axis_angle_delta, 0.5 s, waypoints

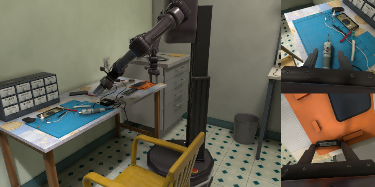R 177 -494 17, 0 0 -100, 62 -79 0, 70. L 579 155 136, 70 30 -65, 38 -92 -1, 52. Base. Camera 273 1504 603, 1 -94 -33, -100 -1 -2

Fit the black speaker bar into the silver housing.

right position: 0.0 0.0 0.0; rotation: 0.27 -0.96 -0.03 0.2; gripper: 6.0
left position: 0.0 0.0 0.0
base: 0.0 0.0 0.0
